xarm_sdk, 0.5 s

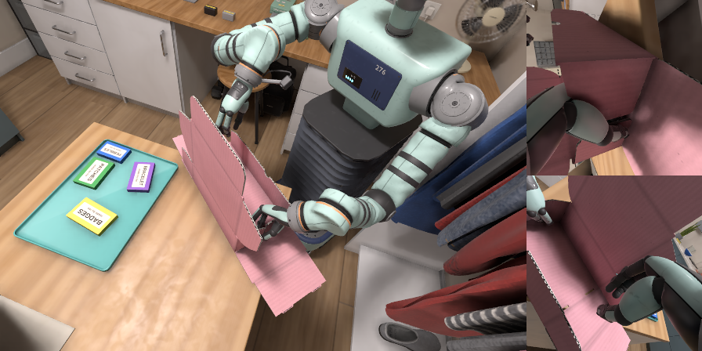R 530 -75 969, 7 1 -100, 97 22 7, 20, tips 13 24 104, 18 56 105, 4 58 105. L 612 148 856, 63 4 -78, 3 100 7, 0, tips 11 -29 105, 17 -40 105, 3 -41 104. Base. Camera 821 302 1439, -46 -38 -80, -77 62 14
right.set_servo_cartesian([530.0, -74.9, 968.6, 176.2, 0.1, 102.8])
right.set_gripper_position(211)
right.move_thumb(12.7, 24.3, 104.5)
right.move_index(17.8, 56.3, 105.2)
right.move_middle(3.8, 57.6, 105.3)
left.set_servo_cartesian([612.0, 148.1, 856.5, 174.8, 38.6, 175.0])
left.set_gripper_position(0)
left.move_thumb(11.3, -29.3, 104.7)
left.move_index(16.7, -39.7, 104.6)
left.move_middle(3.2, -41.4, 103.9)
base.move(0.0, 0.0, 0.0)

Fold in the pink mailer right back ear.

right.set_servo_cartesian([563.6, -140.2, 943.3, 160.6, -0.1, 117.0])
right.set_gripper_position(115)
right.move_thumb(12.8, 29.2, 103.5)
right.move_index(17.8, 51.2, 104.6)
right.move_middle(3.6, 53.3, 104.9)
left.set_servo_cartesian([612.4, 147.3, 851.3, 174.9, 39.1, 175.0])
left.move_thumb(19.4, -46.4, 98.6)
left.move_index(16.4, -34.0, 103.0)
left.move_middle(3.3, -40.4, 103.5)
